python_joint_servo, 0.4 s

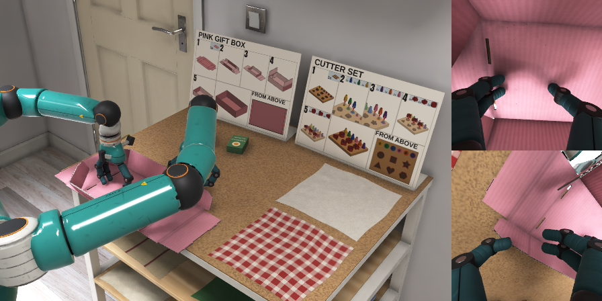R joints 119 55 -75 67 105 -95 -91, 614 -170 79, -11 11 -99, -65 75 15, 44, tips 0 -31 130, 12 30 130, -12 29 130. L joints 113 47 -73 92 -89 91 -19, 533 61 18, 0 1 -100, 1 -100 -1, 69, tips 0 43 144, 12 -43 145, -12 -43 145. Torso joints 343. Base. Camera -197 -973 897, 65 55 -53, 64 -76 0
right.servo_j([2.070, 0.958, -1.308, 1.173, 1.828, -1.659, -1.592])
right.gripper.move(0.044)
right.move_thumb(0.000, -0.031, 0.130)
right.move_index(0.012, 0.030, 0.130)
right.move_middle(-0.012, 0.029, 0.130)
left.servo_j([1.980, 0.824, -1.269, 1.610, -1.558, 1.590, -0.336])
left.gripper.move(0.069)
left.move_thumb(0.000, 0.043, 0.144)
left.move_index(0.012, -0.043, 0.145)
left.move_middle(-0.012, -0.043, 0.145)
torso.move(0.343)
base.move(0.000, 0.000, 0.000)

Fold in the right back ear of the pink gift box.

right.servo_j([2.070, 0.875, -1.305, 0.999, 1.783, -1.699, -1.916])
right.move_thumb(0.000, -0.032, 0.130)
right.move_middle(-0.012, 0.030, 0.130)
left.servo_j([1.960, 0.820, -1.279, 1.607, -1.570, 1.569, -0.340])
left.gripper.move(0.075)
left.move_thumb(0.000, 0.048, 0.144)
left.move_index(0.012, -0.044, 0.145)
left.move_middle(-0.012, -0.043, 0.146)
